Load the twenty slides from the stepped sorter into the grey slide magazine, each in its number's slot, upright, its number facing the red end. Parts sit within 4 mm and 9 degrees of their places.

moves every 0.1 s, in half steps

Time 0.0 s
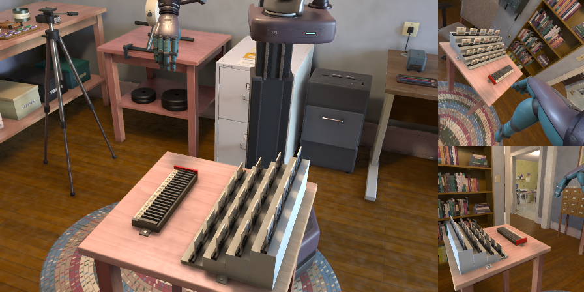C530 R467606564500600500498500400096t515488623i521606624m504606625r487607622l472604602e521496563

R501502503
B505498500
B517494500
B532489500
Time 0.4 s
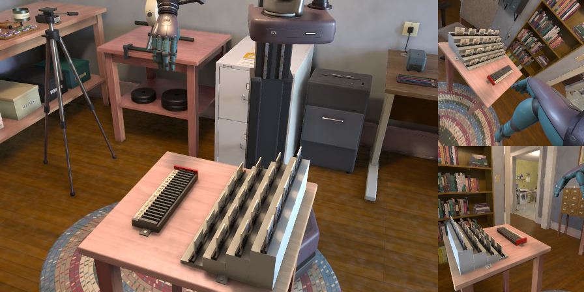C530 R465605561500600500498500400096t515488623i521606624m504606625r487607622l472604602e520496560

B544485500
B550483499
B548484499
R501500503 B540487500
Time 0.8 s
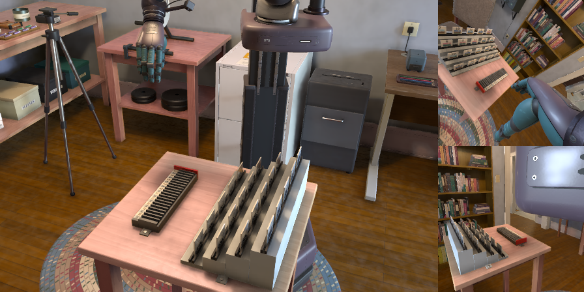C530 R457606538500600500498500400096t515488623i521606624m504606625r487607622l472604602e513496541

B527491500
B511496500
hold
hold
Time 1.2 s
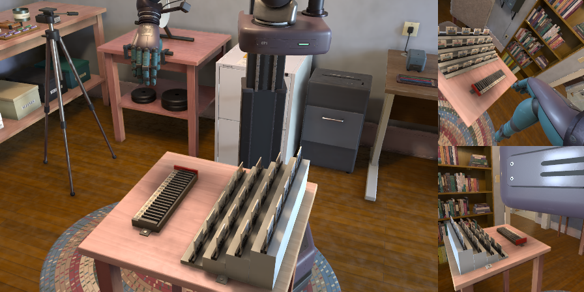C530 R456605535500600500498500400096t515488623i521606624m504606625r487607622l472604602e510495534

hold
hold
hold
hold
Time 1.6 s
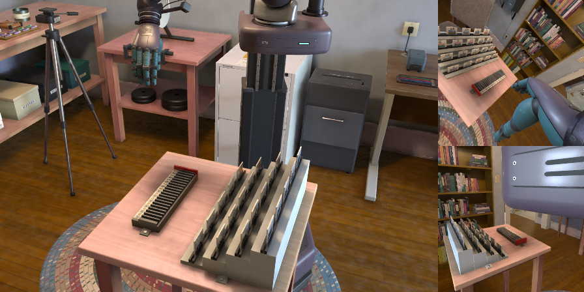C530 R456606534500600500498500400096t515488623i521606624m504606625r487607622l472604602e510496534

hold
hold
Rm500499500
Ri498500500m500485500r500492501l500499501
Ri496500500m500453485r500462496l502480507
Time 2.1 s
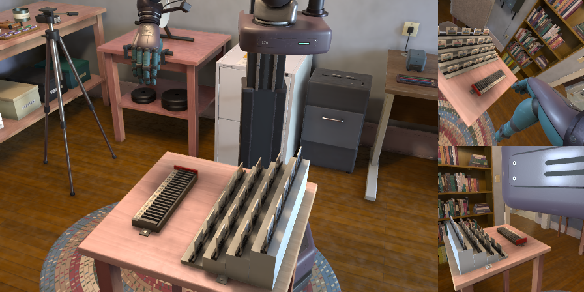C530 R456606535500600500498500400096t515488623i520606624m504596625r487601622l472603603e510496534

Ri495500500m501445465r502437471l505448498
Rm502459453r502447450l507438471
Ri498500500m502483464r502474452l505459452
Rm501495483r501496473l502486462
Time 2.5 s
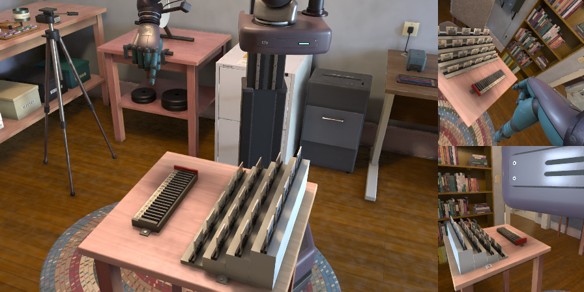C530 R456606535500600500498500400072t515488623i516605624m506545577r489540572l479538570e510496534

Rl500500483
Rm500499499
R502502501r500500499l500501498
R501506498497500501500r500500499l501501499
R501512492494500504500l501501499
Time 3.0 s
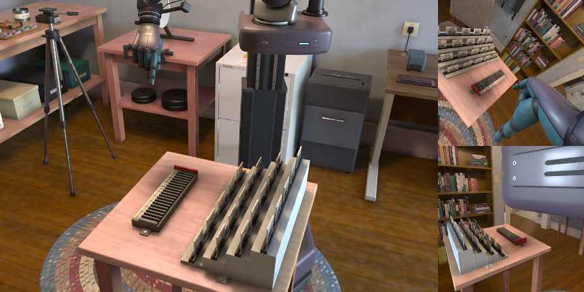C530 R456606534500600500498500400072t515488623i515606624m506543575r490540567l478539560e510496534

R500520485491502507500e490498509
R499528476488502508500e483498514
R500536470485504511500e474498520
R500542465481506514500e469502522
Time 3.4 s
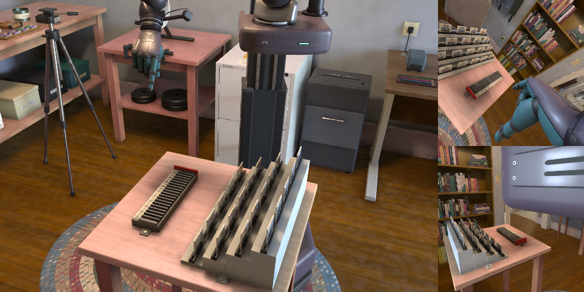C530 R456610530496600493497493400072t515488623i515606624m506543575r490540566l479539560e507496535

R502546464480510516500e465502526
R505550463480514516500e461504531
R507550464482518516500e457504536
R511552468485520515500e455504540
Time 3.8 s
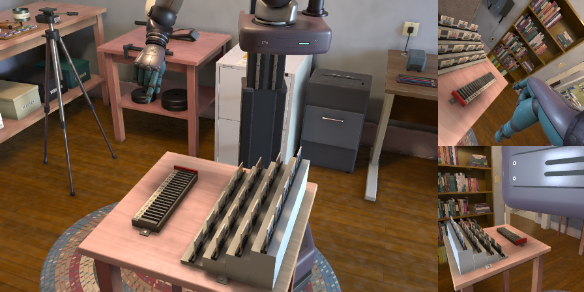C530 R456618523486597483491481402072t515488623i515606624m506543575r490540566l479539560e500497540

R516550472489524515500e453504543
R525550478495526511500e453504550
R534548482499526506500e454504552
R545544486506524502500e456504557
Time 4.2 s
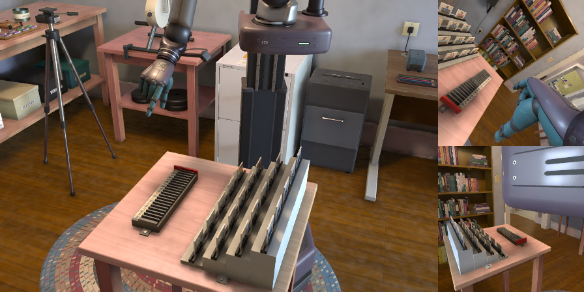C530 R459627518476595481478476405072t515488623i515606624m506543575r490540566l479539560e491499548

R556540491508522497500e458504558
R564532492511520494500e461504562
R574526495512516488500e464504563
R581518493513510484500e469504563
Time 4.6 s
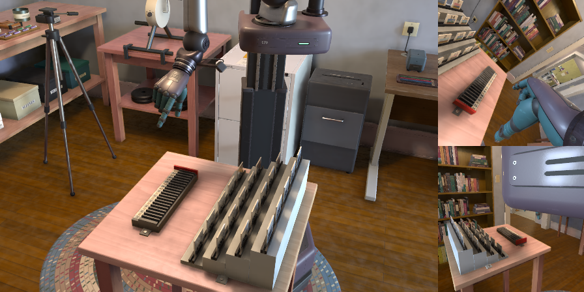C530 R469633517477597490466483408072t515488623i515606624m506543575r490540566l479539560e484501557

R584510492512506481500e472502560
R584502492510502481500e476502557
R579496492509500480500e479502554
R573492492506496481500e485500550
